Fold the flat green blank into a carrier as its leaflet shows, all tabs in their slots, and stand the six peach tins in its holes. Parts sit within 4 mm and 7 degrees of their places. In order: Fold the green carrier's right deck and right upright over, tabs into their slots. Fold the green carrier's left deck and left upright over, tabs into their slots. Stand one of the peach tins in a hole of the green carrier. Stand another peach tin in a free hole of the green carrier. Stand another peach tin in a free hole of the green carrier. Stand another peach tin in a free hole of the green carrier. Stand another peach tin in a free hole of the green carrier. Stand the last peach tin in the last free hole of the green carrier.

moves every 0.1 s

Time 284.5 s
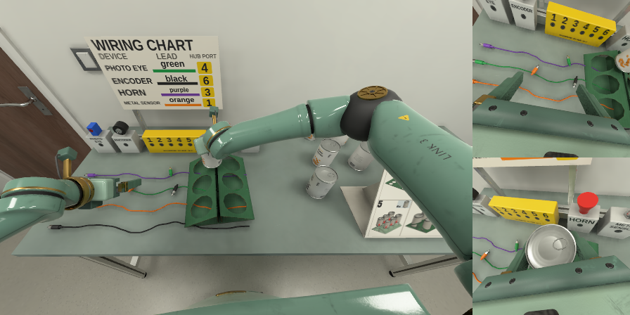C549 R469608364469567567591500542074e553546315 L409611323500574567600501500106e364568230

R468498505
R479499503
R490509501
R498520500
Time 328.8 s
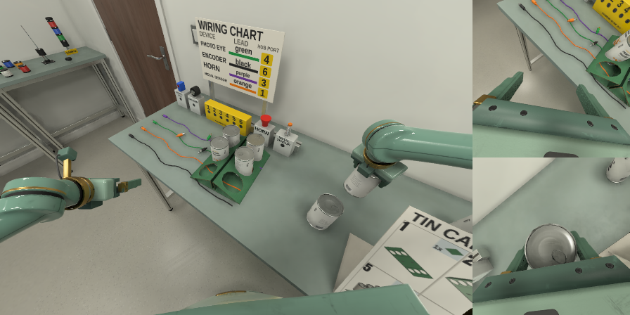C549 R600612332542587524550499414074e628540270 L409611323500574567600501500106e364568230

R453498521501482500500
R451498517500482500500
R451497511500482501500
R450497507500482501500e481496525
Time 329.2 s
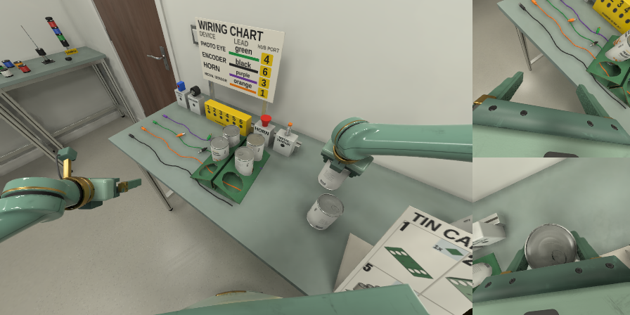C549 R578611339534588535572500430074e620540284 L409611323500574567600501500106e364568230

R449497502500482500500
R448497497500483500500
R447498494500482501500
R448498493500482501500
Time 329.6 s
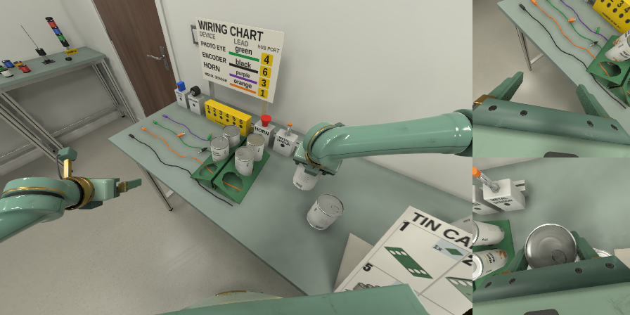C549 R555611338523588542588500452074e610540295 L409611323500574567600500500106e364568230

R448497492500483500500
R447497492500483500500
R448497493500483501500
R449497492500483501500
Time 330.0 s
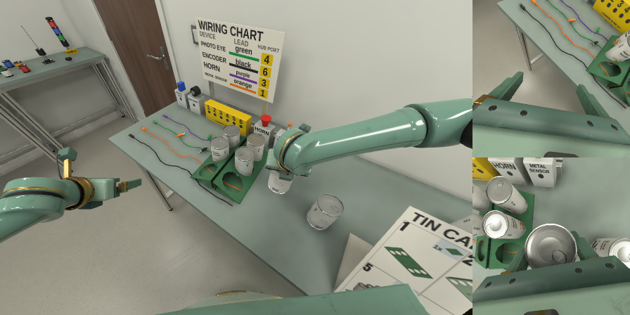C549 R532611335511588547597500477074e596540305 L409611323500574567600500500106e364568230

R450497492500483500500
R453498493500484500500
R464498495500488501500
R477497496500492501500
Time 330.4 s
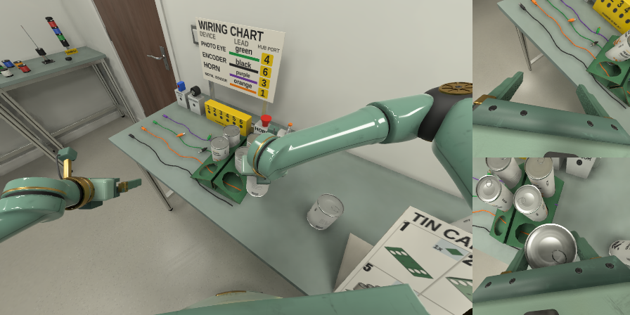C549 R513610332501588548600500498074e583542311 L410611323500574567600500500106e364568230

R489498498
R497498499
R500498499
hold
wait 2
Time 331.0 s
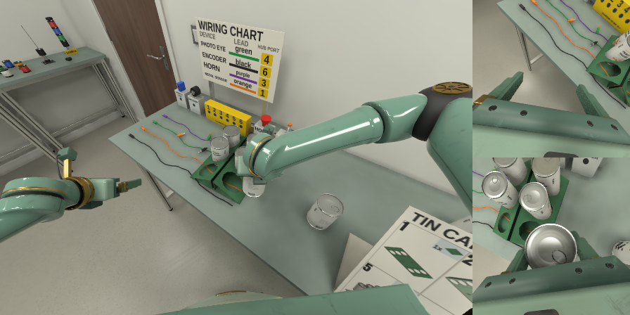C549 R512610332500588548600500500074e581542311 L409611323500574567600500500106e364568230

R488499507
R476499516
R466498522
R461497525
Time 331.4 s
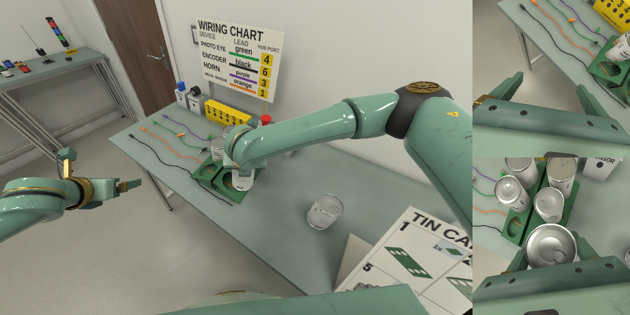C549 R503610338501588548600500499074e572543313 L409611323500574567600501500106e364568230

R459498525501500500500
R459498525
R458498526
R459497526
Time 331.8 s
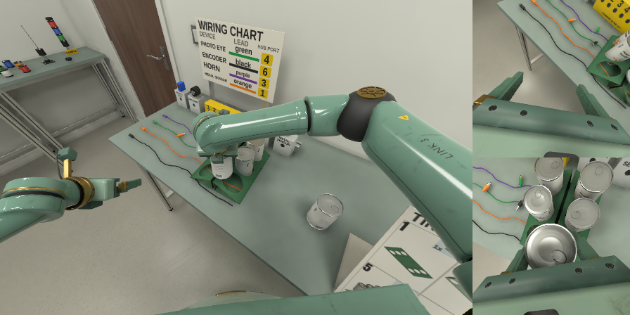C549 R482611352501588548600499499074e554546315 L409611323500574567600501500106e364568230

R461497524
R464497521
R473497516
R482499511
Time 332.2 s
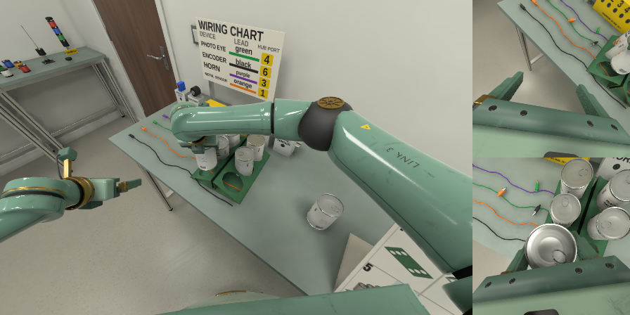C549 R469611360501588548600500499074e537549312 L410611323500574567600500500106e364568230

R492508505
R499519501
R502525499
R502526498
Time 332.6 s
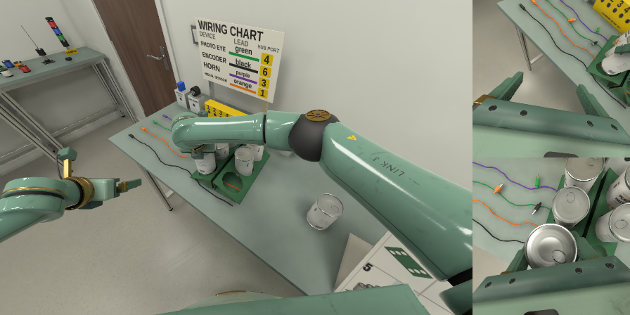C549 R468620361500587548600500499074e533554310 L409611323500574567600500500106e364568230

R503523497
R503521497e497509498
R502517498
R500514499
